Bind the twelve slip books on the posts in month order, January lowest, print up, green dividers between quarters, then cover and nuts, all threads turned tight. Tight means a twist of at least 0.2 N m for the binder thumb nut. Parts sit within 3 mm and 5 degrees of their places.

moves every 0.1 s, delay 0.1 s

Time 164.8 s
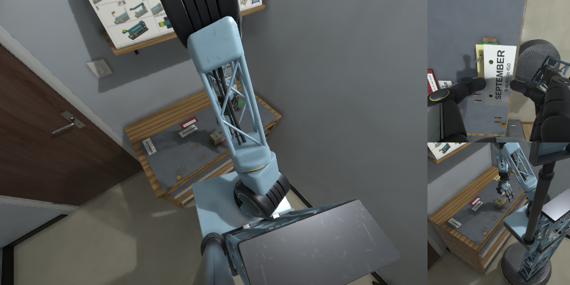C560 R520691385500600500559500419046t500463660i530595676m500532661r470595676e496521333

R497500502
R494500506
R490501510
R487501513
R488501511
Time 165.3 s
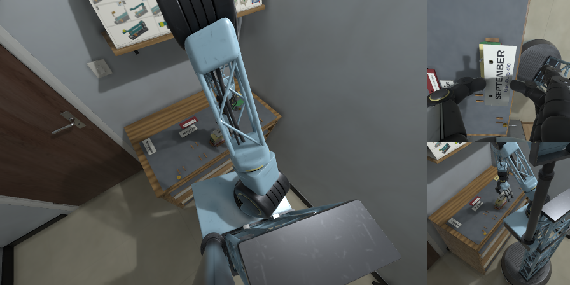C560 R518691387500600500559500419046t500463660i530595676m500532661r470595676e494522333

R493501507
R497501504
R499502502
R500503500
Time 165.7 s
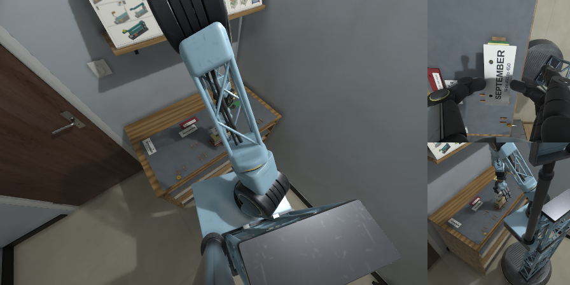C560 R514692390500600500559500419046t500463660i530595676m500532661r470595676e491524334

R500504500
R501505499
R500506500
R500505500
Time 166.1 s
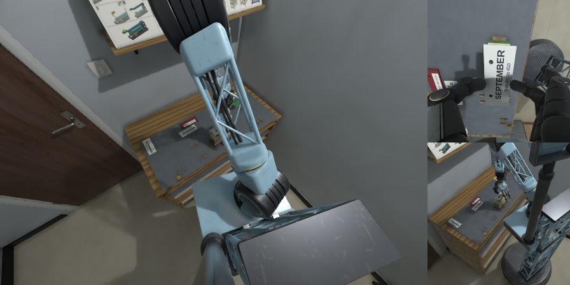C560 R514693391500600500559500419046t500463660i530595676m500532661r470595676e491525335

R500503500
hold
hold
hold
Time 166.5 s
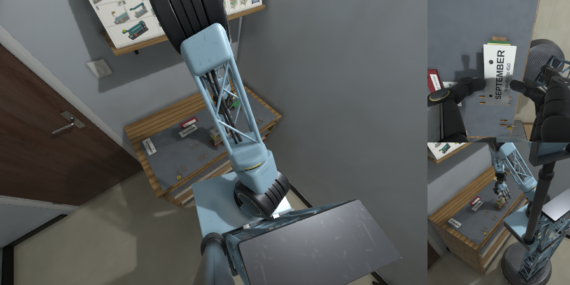C560 R514695391500600500559500419046t500463660i530595676m500532661r470595676e491526337

R500504500
R500510500
R500521500
R501527500
R501524499
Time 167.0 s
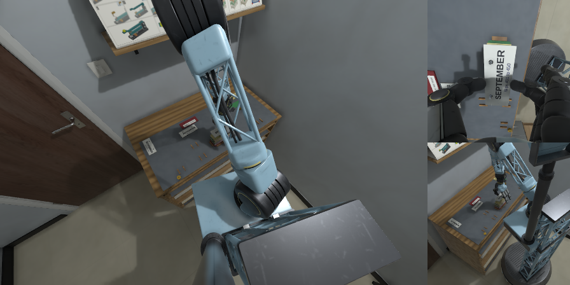C560 R514699391500600500559500419046t500463660i530595676m500532661r470595676e491529341

R500514500t500503498m500496499
R500505500t500501500m500499500
Rt500500501m500501500
R500499500t500499502
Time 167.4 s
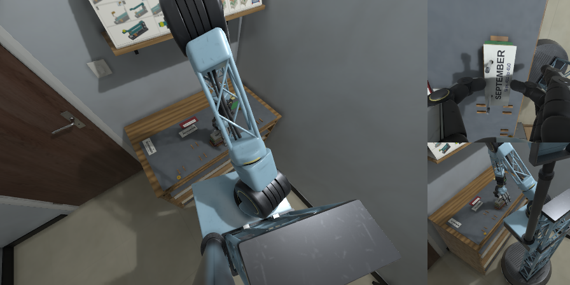C560 R514707391500600500559500419046t500463660i530595676m500532661r470595676e492533347

R500498499t500498502m500502500
Rt500496505i500513493m500505504r500514493
Rt500497503i500517491r500517491
Rt500499500i500517490r500521487
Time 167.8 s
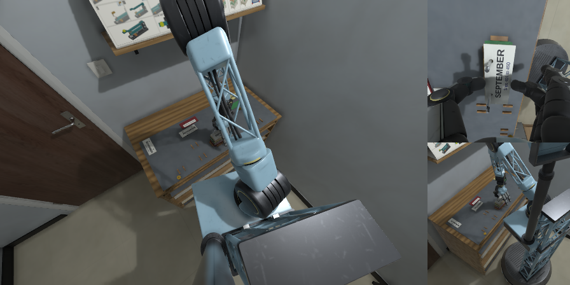C560 R514706390500600500559500419050t500461662i530597675m500535662r470597675e492532347

Ri500514490r500517488
R500499500t500502497i500510492m500499499
R500495501t500501498i500510492r500508493
R501488502500498500500i500507494
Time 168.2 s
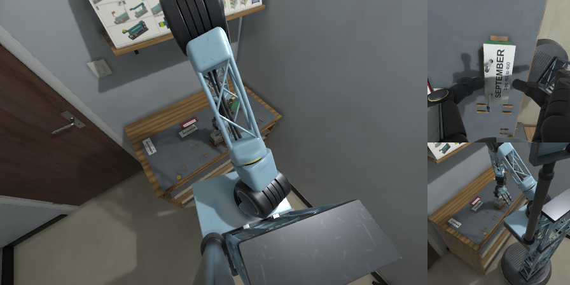C560 R514706390500600500559500419054t500460663i530617663m500538665r470620661e492532347

R503475508500493500500
R507467515500485500500
R512471527500473500500
R517482538500463500500
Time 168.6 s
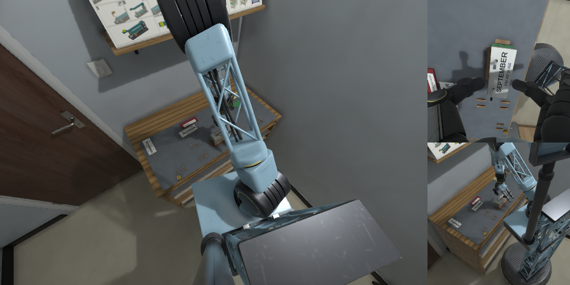C560 R515697394500600500567501426052t500461661i530624657m500537664r470624657e493527341

R521492546500457499500
R522498549500454500500
R522500549500452500500
R523501549500452500500
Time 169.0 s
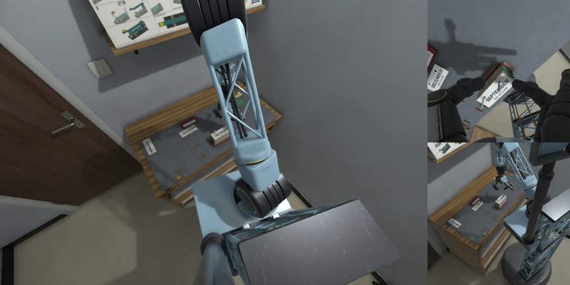C560 R523692412500600500598500478052t500461661i530624657m500537664r470624657e504528349

R522502549500453500500e530514529
R521503549501453501500e531517529
R521509549501453501500e534520530
R522514548501453500500
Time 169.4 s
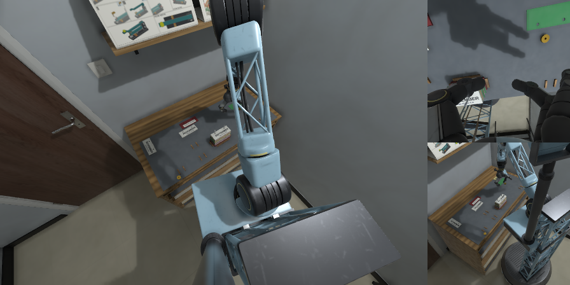C560 R533692433500600499588500548052t500461661i530624657m500537664r470624657e517535361

R522519549501452500500
R521521549501452501500
R522522549500453501500
R522521549501453500500
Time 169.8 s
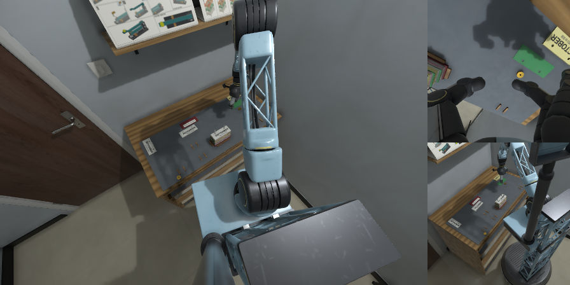C560 R542700454500600499534500594052t500461661i530624657m500537664r470624657e532547375

R521522548501453500500
R520521545501455501500
R516519537501463501500
R512516528501473501500
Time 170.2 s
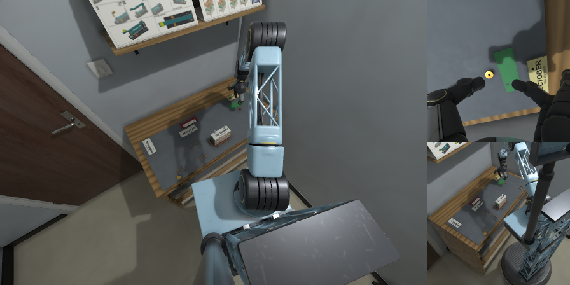C560 R551708475500600499466501594052t500461661i530624657m500537664r470624657e548565387

R505510516502484500500
R502505507502493500500
R500501502501498500500
R499500500
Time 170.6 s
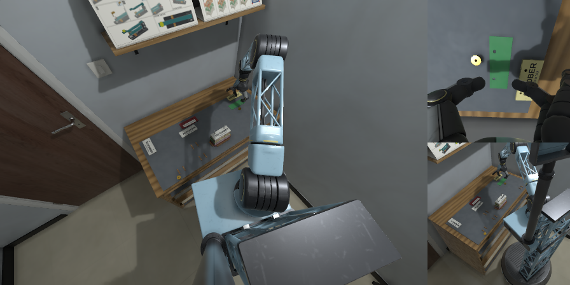C560 R555713483500600500442500581052t500461661i530624657m500537664r470624657e553574391

hold
hold
hold
hold
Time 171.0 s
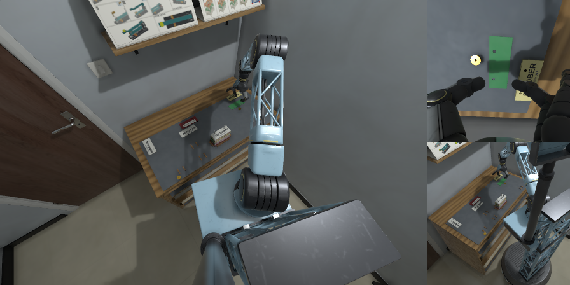C560 R555713483500600500441500581052t500461661i530624657m500537664r470624657e553574391

hold
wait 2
R500506500
R500513500500501500500
R500525500
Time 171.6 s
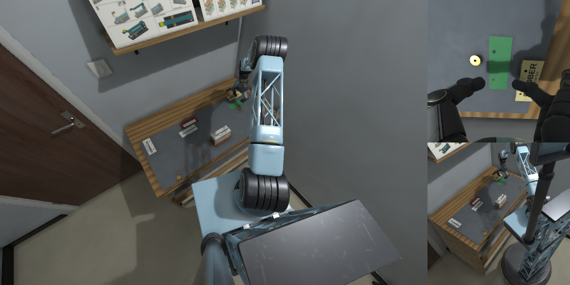C560 R555715483500600500442500581052t500461661i530624657m500537664r470624657e553575391

R499532500
R500529500
R500518501t500501498m500499497
R500509500t500504496m500495496
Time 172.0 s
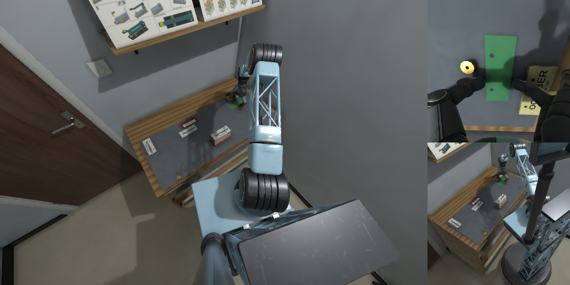C560 R555726483500600500442500582052t500461661i530624657m500537664r470624657e553583394

R500505499t500504497
R500503499m500496499
Rt500502500m500497500
Rt500499502i500499501m500497499r500499501
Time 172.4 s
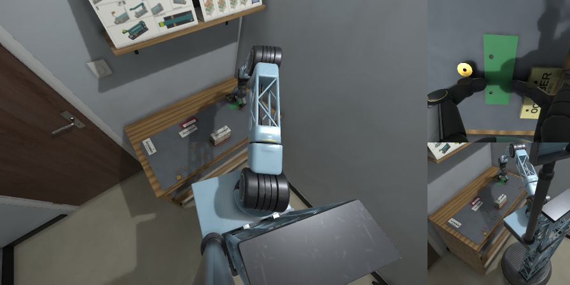C560 R555728483500600500442500582046t500464658i530624657m500533660r470624657e553584395

Rt500502502i500493506m500494498r500493506
R500500500m500493498
R500497500t500503499i500492506r500492506
R500491500t500504498i500492506r500492506
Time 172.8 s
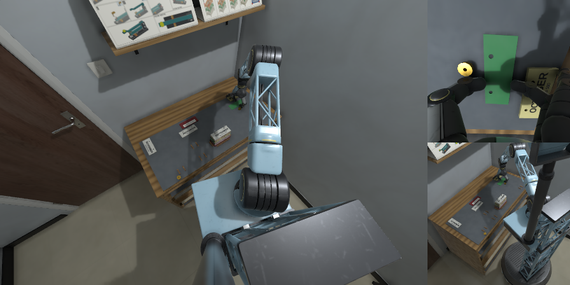C560 R555728483500600500442500582046t500463660i530618663m500532660r470619662e553584395

R499476498500502500500i500492506r500492506
R498461495500505500500i500492505r500492505
R494451487500513500500i500492505r500492505
R489449477499522500500i500492505r500492505
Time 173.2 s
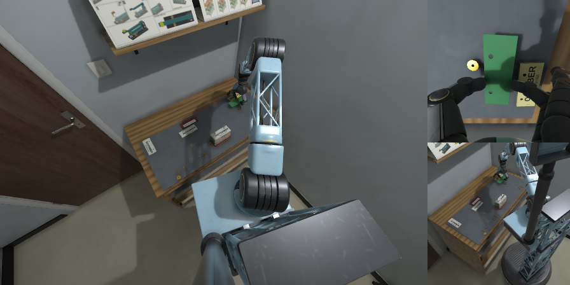C560 R554716482500600501447499585046t500463660i530609669m500532660r470610668e552577392

R483450466499532500500i500492505r500492505
R481453458499540500500i500492505r500492505
R479464454499544500500i500494503r500492504
R478477453499546500500
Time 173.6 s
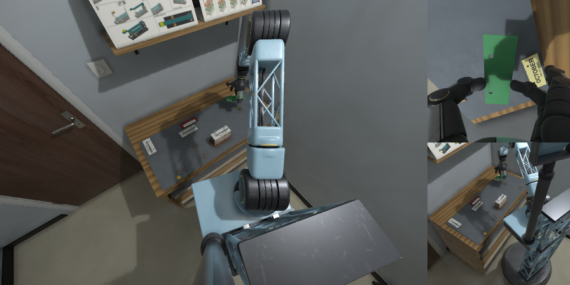C560 R547696467500600501494499600046t500463660i530600674m500532660r470601674e543554381

R477490452499546500500
R477497452499546500500i500498501r500497501
R478500451499546500500
R478500452499547500500
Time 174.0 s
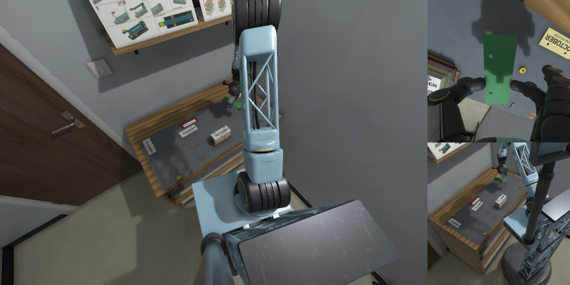C560 R538692446500600501559499581046t500463660i530597676m500532660r470595676e529539369

R477499452499546500500
R477499452499546500500
R478500452499546500500
R478500453500546500500
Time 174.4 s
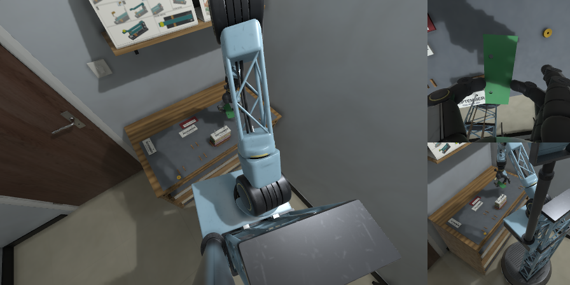C560 R527692423500600501599500516046t500463660i530596676m500532660r470594676e511531355

R478501452500546500500
R478500452499545500500
R478500453499544500500
R479500456499543500500
